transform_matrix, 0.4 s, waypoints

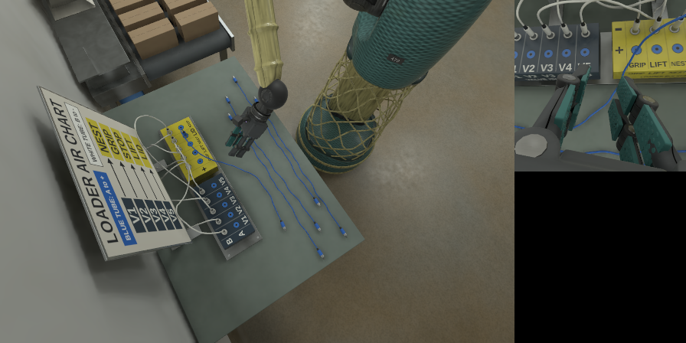R 794 -374 996, 56 -27 -79, -69 -68 -26, 34. Base. Camera 1116 -164 1809, -32 -12 -94, -45 89 4
matrix: 0.463 -0.690 0.556 0.794 -0.686 -0.676 -0.268 -0.374 0.561 -0.257 -0.787 0.996; gripper: 0.034
base: 0.000 0.000 0.000

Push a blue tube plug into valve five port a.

matrix: 0.271 -0.914 0.302 0.833 -0.919 -0.339 -0.201 -0.294 0.286 -0.223 -0.932 0.983
